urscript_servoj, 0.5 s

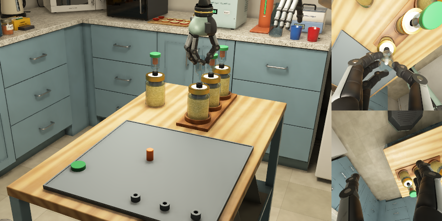R joints -36 135 38 112 -69 29 55, 492 -323 332, 0 0 -100, 0 100 0, 126, tips 0 -75 145, 23 74 147, 0 74 147, -23 74 147. L joints 109 6 -120 71 -70 27 -150, 620 52 238, 0 0 -100, -56 -83 0, 26, tips 0 21 144, 23 -17 147, 0 -22 146, -23 0 143. Torso joints 840. Base. Camera -146 1094 615, 61 -68 -40, -74 -67 1
servoj([-0.6315, 2.3489, 0.6606, 1.9461, -1.2025, 0.5055, 0.9559]) # right
rq_move(0) # right
set_thumb([0.000, -0.075, 0.145]) # right
set_index([0.023, 0.074, 0.147]) # right
set_middle([0.000, 0.074, 0.147]) # right
set_ring([-0.023, 0.074, 0.147]) # right
servoj([1.9061, 0.1042, -2.0935, 1.2313, -1.2139, 0.4702, -2.6157]) # left
rq_move(202) # left
set_thumb([0.000, 0.021, 0.144]) # left
set_index([0.023, -0.017, 0.147]) # left
set_middle([0.000, -0.022, 0.146]) # left
set_ring([-0.023, 0.000, 0.143]) # left
set_torso([0.840])
set_base([0.000, 0.000, 0.0000])

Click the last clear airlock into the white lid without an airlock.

servoj([1.9077, 0.1113, -2.0930, 1.2390, -1.2134, 0.4679, -2.6153]) # left
rq_move(234) # left
set_thumb([0.000, 0.009, 0.139]) # left
set_index([0.023, -0.004, 0.142]) # left
set_middle([0.000, -0.012, 0.143]) # left
set_base([0.000, 0.000, -0.0001])
